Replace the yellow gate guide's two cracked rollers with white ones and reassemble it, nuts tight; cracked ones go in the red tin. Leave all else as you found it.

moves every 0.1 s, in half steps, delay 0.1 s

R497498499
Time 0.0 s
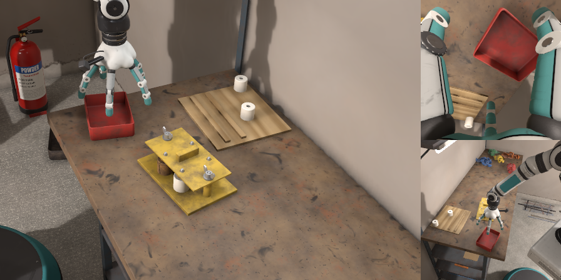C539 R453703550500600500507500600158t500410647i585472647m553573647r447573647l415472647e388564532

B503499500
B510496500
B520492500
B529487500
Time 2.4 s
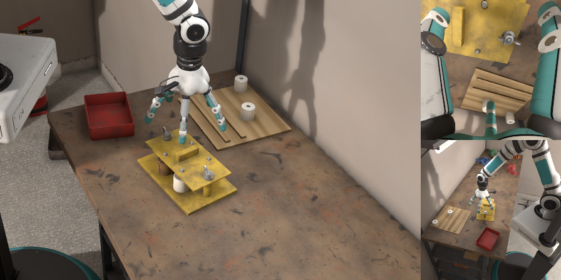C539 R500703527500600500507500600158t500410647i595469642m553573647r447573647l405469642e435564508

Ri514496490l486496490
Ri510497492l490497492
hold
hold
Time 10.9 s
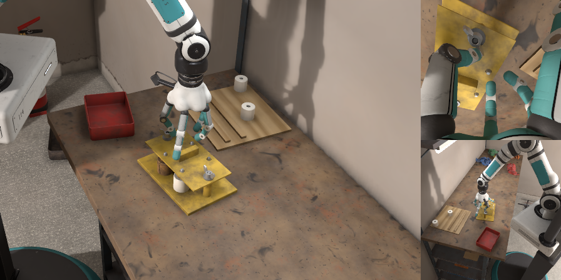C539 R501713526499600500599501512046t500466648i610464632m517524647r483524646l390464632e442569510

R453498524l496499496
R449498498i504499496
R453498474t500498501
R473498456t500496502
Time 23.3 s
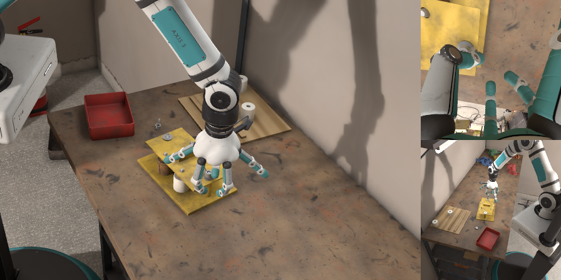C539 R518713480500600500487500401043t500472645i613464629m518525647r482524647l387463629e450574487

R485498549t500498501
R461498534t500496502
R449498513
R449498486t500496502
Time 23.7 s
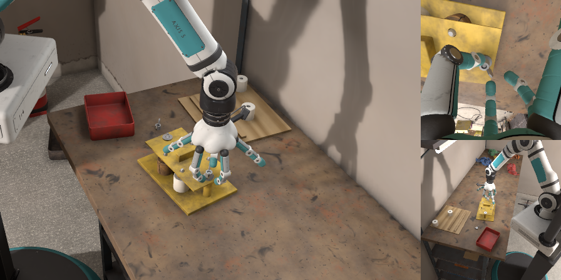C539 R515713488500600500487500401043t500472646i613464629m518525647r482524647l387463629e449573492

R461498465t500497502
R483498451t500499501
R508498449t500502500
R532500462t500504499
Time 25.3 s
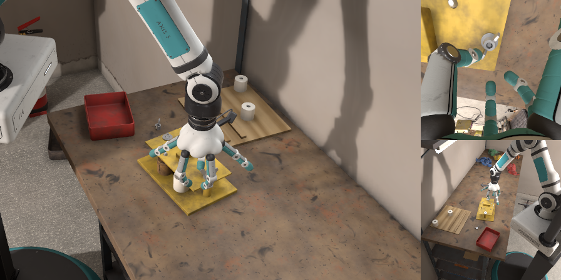C539 R509712482500600500487500401047t500466647i613464629m518525647r482524647l387463629e445570489

R544498475t500504500
R547498503t500505499
R542496526t500503499
R522498545
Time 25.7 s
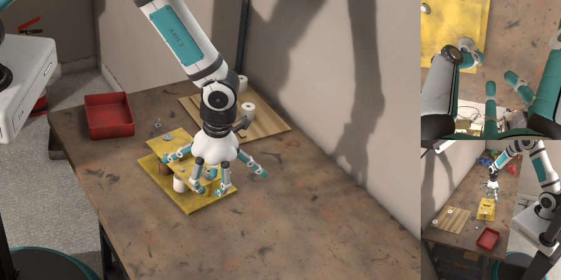C539 R517712479500600500487500401043t500472646i613464629m518525647r482524647l387463629e449574487

R496498550
R470498542t500497501
R453498524t500496502
R450500496t500496502
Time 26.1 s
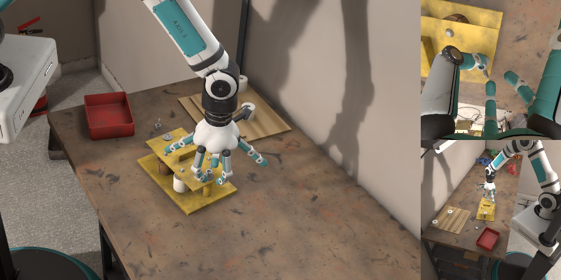C539 R516712488500600500487500401042t500473646i613464629m518525647r482524647l387463629e449573491

R458500476t500496501
R485502486t500499500
R514506510
R529510524t500501500
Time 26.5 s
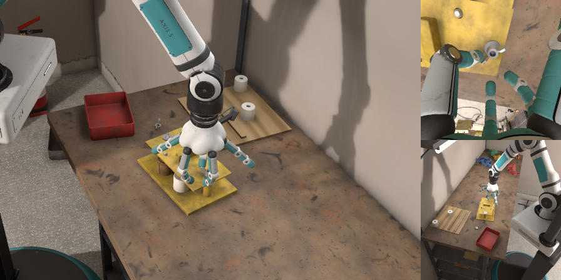C539 R510713486500600500487500401045t500469647i613464629m518525647r482524647l387463629e446570491

R525508525
R513504515
hold
hold
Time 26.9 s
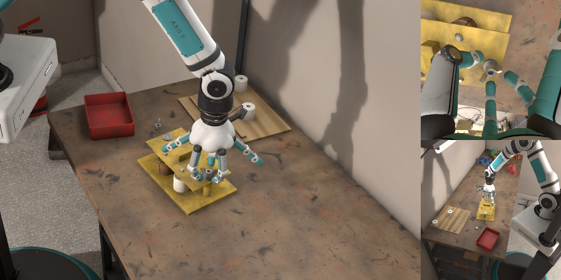C539 R515715491500600500487500401045t500470647i613464629m518525647r482524647l387463629e449574493

hold
Rt500505500m497496500r503497500
Rt500506500m496495500r504496500
Rt500506500r504495500
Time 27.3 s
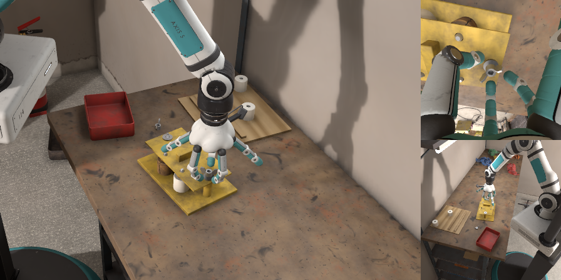C539 R515715490500600500487500401040t500472647i613464629m517523647r483523647l387463629e449574493

Rt500506499m496495499r503495499
Rt500506500m496495500r503495500
Rt500506500m497495500r503495500
Rt500505500m497496500r503496500
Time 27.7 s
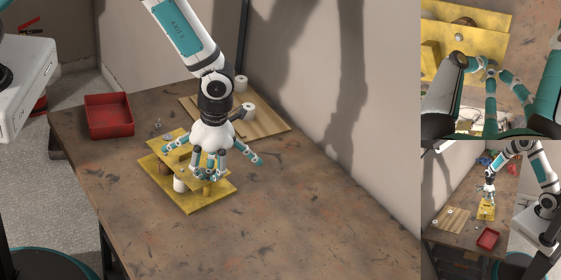C539 R515715490500600500487500401026t500480647i613464629m512517647r487517647l387463629e449574493

Rt500506500m497495500r504495500
Rt500506500m497495500r504495500
Rt500506500m496495500r504495500
Rt500501499m496495499r501499499
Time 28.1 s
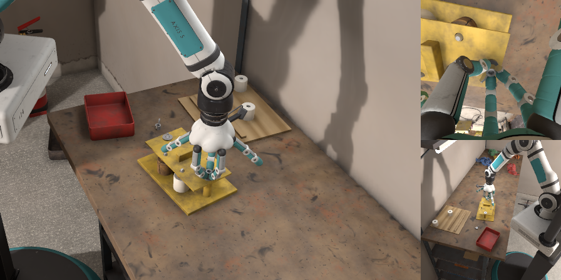C539 R515715490500600500487500401014t500486648i613464629m509512648r491512648l387463629e449574493

Rt500509494i498500502m495493495r505493495l501500501
Rt500518488i494501505m491487489r510486489l504501504
Rt500519488i494502505m490487489l508503507
Rt500517490i494502505m491488491r509488491
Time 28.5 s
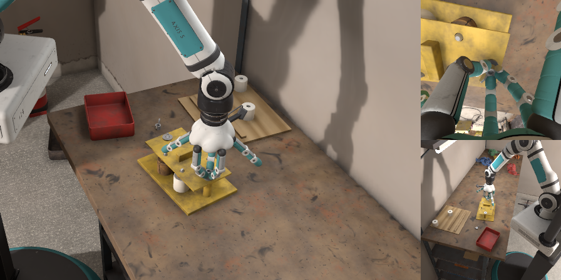C539 R515715490500600500487500401011t500488646i609464632m508511646r492511646l389464631e449574493

Ri494502505l506502505
Ri494502505l506502505
Ri494502504l506502505
Ri495502504
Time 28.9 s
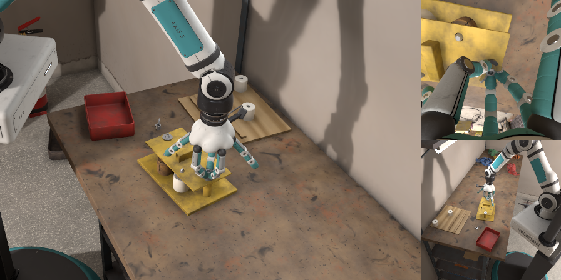C539 R515715490500600500487500401010t500488646i602467638m508511646r492511646l397467638e449574493

R499486496
R499466492i496501502m492488492
R500472468i500500499
R502502432
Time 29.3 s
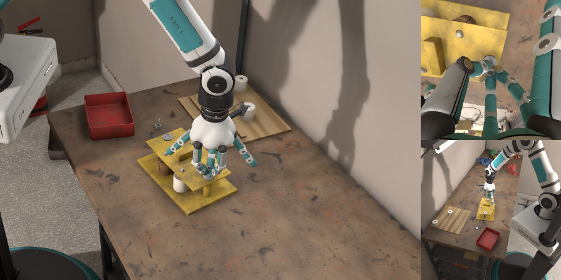C539 R515710489500600500487500401010t500488646i596469642m508511647r492511646l400468640e448572493

R505540408
R507564403
R506572416t500518489m490487491r509487491
R502570438t500520487m489486489r510485489
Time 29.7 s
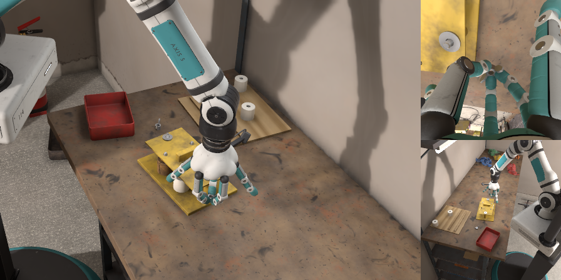C539 R517720471500600501487501401010t500488646i595469643m508511647r492511646l401468640e452577484

R498562463t500522485m488484487r511483487
R499550484m488483487r512482487
R499530496m488483487r512483487
R497512499
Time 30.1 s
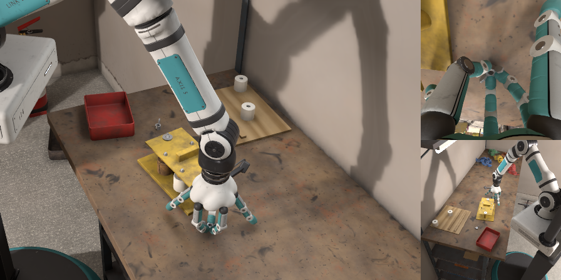C539 R517733464500600500487500401010t500488646i595469643m508511646r492511646l401468640e459588478

hold
hold
Rt500512493i502499499m494491494r506491494
Rt500499500i501500500m499500500r500499500
Rm500501500r500501500
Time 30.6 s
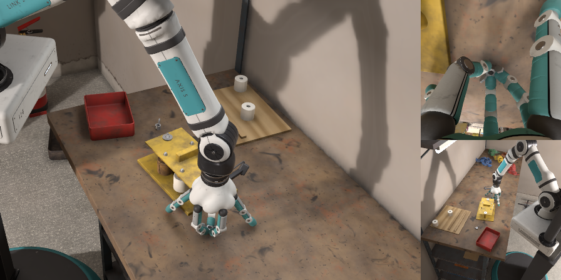C539 R517734464500600500487500401010t500488646i595469643m508511646r492511646l401468640e459588478

Rm500501500r500501500
Rt500500499m501501499r500501499
Rt500499499i502499499r499501499l499500499
Rt500495500i505498496m503504500r497504500l497499498
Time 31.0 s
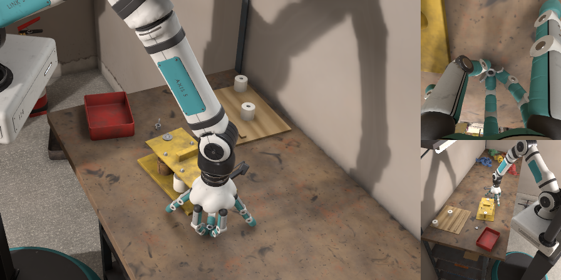C539 R517734464500600500487500401014t500486647i594470644m509512647r491512647l401468640e459588478

Rt500490500i510497493m505507500r494508500l492497494
Ri514495490m504505500r496506500l492497493
Ri513496490r498503500l492497493
Rt500499500i507498494l493498494
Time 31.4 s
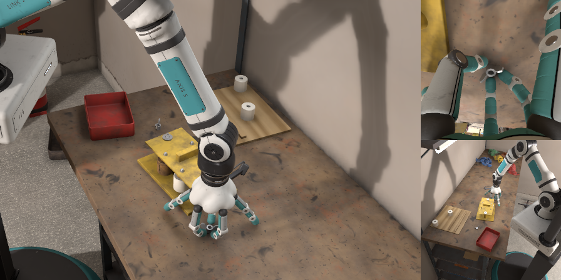C539 R517734464500600500487500401029t500477646i603467638m513518646r486518646l395466636e459588478

Rt500501500i504499496l493498493
R498488501i503499497l496499497
R498470501500496500500i503499497l497499497
R496446506500488500500l497499497
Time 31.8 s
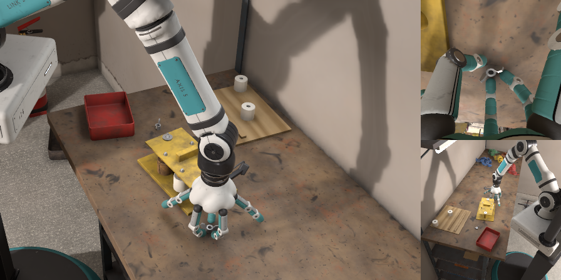C539 R517733464500600500487500401031t500477646i611464631m514518646r486519646l390464632e459587478

R493424517500480500500
R487416536500470500500
R477422563500458500500
R469440582500452500500
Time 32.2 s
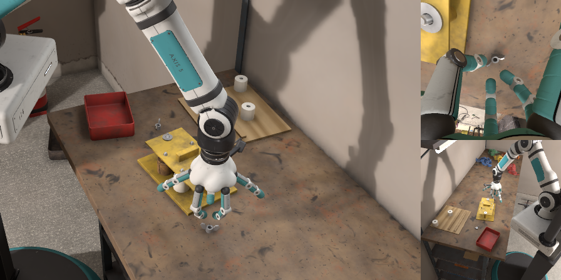C539 R515717470500600500506500400030t500477646i612464629m514518646r486519646l387463629e449574484

R465458596501448502500
R464474601501450502500
R464480599500454500500
R467484589500460500500
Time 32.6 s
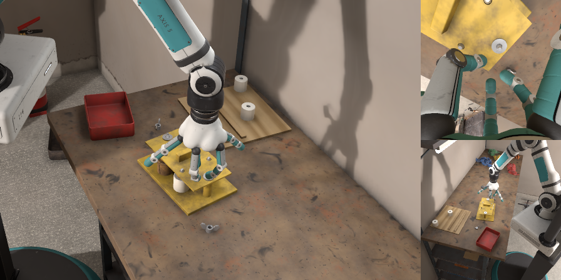C539 R509709488500600500538500407030t500477646i613464629m514518646r486519646l387463629e443568492

R472486575503470501500
R477490558503480501500
R482492542503488501500
R489494525500494500500
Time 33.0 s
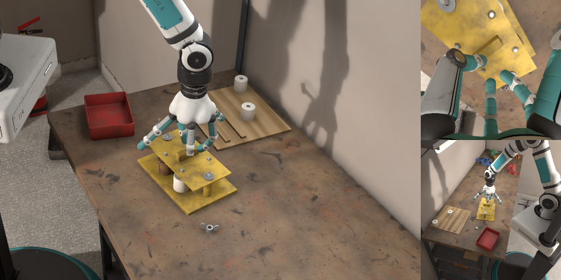C539 R503706505500600500558500419030t500477646i613464629m514518646r486519646l387463629e438565499

R494496508500498500500
hold
hold
hold
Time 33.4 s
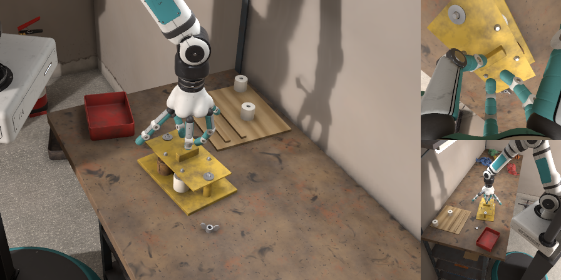C539 R502706508500600499561500421030t500477646i613464629m514518646r486519646l387463629e437564501

R497522499
R497544499
R497552499
R499542498
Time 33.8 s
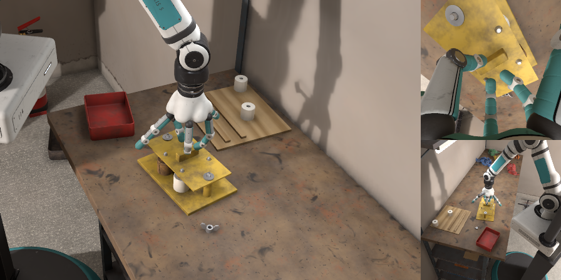C539 R501711508500600500561500421030t500477646i613464629m514518646r486519646l387463629e440567501

R497522499
R497506499
hold
hold
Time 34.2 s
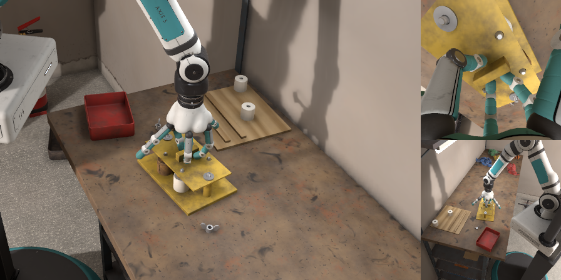C539 R501717508500600500561500421030t500477646i613464629m514518646r486519646l387463629e444570502

Rt500503500m498498500r502498500
Rt500504500m497497500r503497500
Rt500504500m497497500r503497500
Rt500504500m497496500r502496500
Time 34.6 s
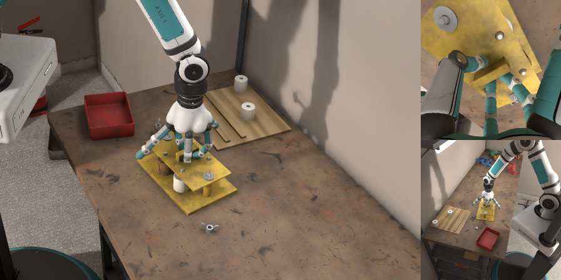C539 R501717508500600500561500421024t500481646i613464629m511516646r488517646l387463629e444570502

Rt500504500m497496500r502496500
Rt500504500m501500500r503496500
Rt500504501m501501500r500501500
R497498499t500504500r499501499
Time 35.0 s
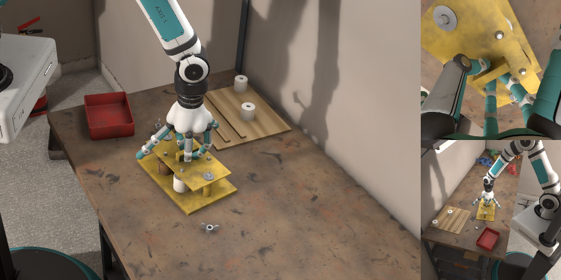C539 R501717508500600500561500421019t500485647i613464629m511516647r490515647l387463629e444570502

Rt500505497m496494497r504493497l501500501
Rt500517487i496501504m489484489r511483489l505501504
Rt500527478i494502505m483476481r517475481l506502505
Rt500530475i494502505m483475480r517474478l506502505
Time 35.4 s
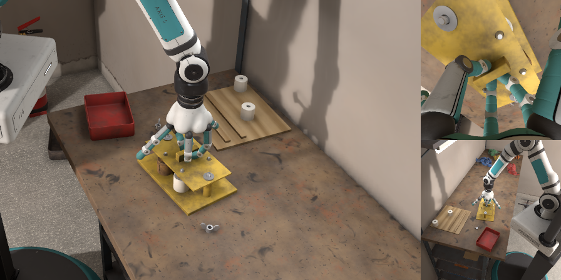C539 R501717508500600500561500421014t500487645i611464631m508514645r492513646l390464631e444570502

Ri494502505m486477482r515475480l506502505
Ri494502505m487477482r514475480l506502505
Ri494502504l506502504
Ri494502504m488476482r514474480l506502504
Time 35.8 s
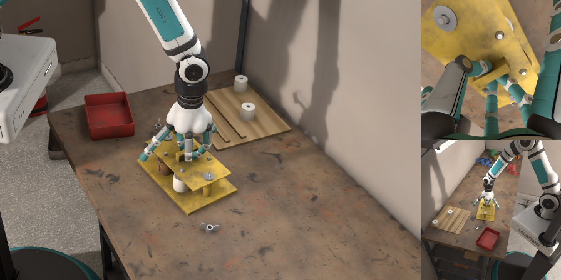C539 R501717508500600500561500421012t500488645i603467637m506513645r493513645l397466637e444570502

Ri493502504r513474480l506502504
Ri493502504l507502504
R497492499i493502504l507502504
R497480499i494502503m489476482l505502503
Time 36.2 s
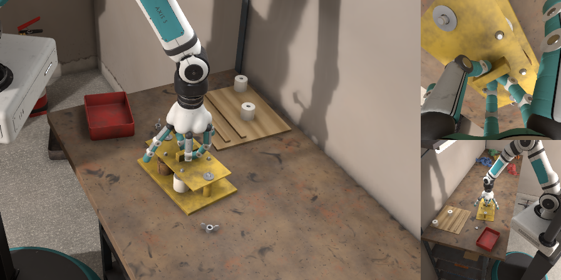C539 R501717508500600500561500421012t500487645i594469643m507513645r493513646l406469643e444570502

R499460498i495502502r512474480l505502502
R506438498502504499500
R519422500502508499500
R553434501500512500500
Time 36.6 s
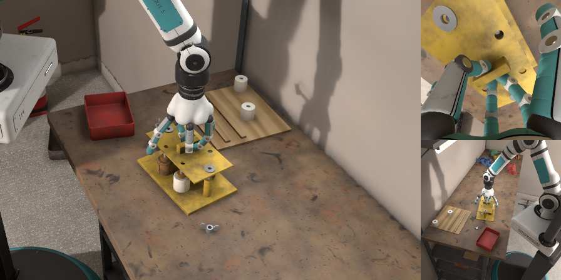C539 R502709508500600500559500419012t500487645i589471645m507513645r493513646l411471645e440566501

R588458504500518500500m490476482r512473479
R608490506500522500500
R616510505500526500500
R615520504500528500500m490475482r511473479
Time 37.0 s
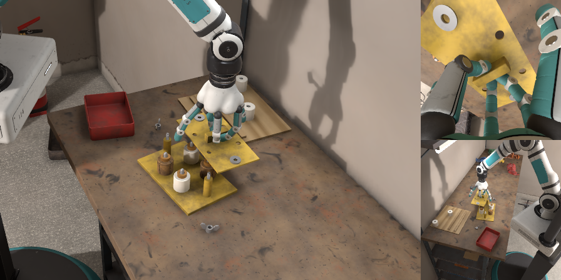C539 R522703509499600500548500412012t500487645i589471645m507513645r493513646l411471645e445570501

R613522504499530498500
R609532505499528498500
R601544506501526497500
R582558504501524497500t499530475m491475483r510473480
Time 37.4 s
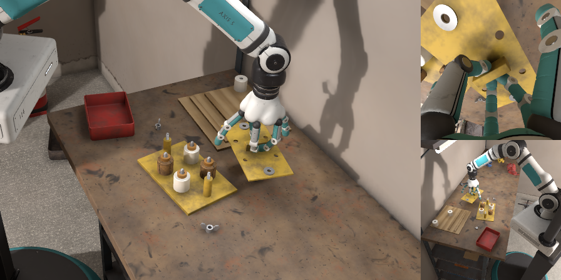C539 R549712511499600500526500403012t500487645i589471645m507512645r493512645l411471645e464593503

R559566501501520496500
R534566501499514496500
R515558501499510498500
R504544501501506497500
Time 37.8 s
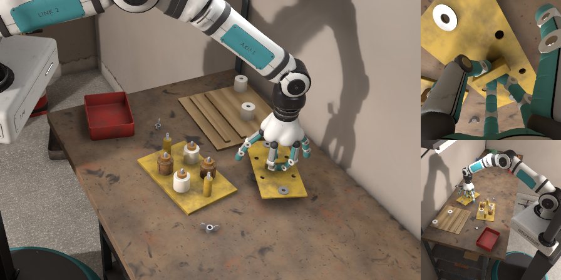C539 R558726512499600500515500401012t500487645i589471645m507512645r493512646l411471645e471607503

R499530498t499531474m492475483r509472480
R499510496
R499498498
R497494499t499530475m493475483
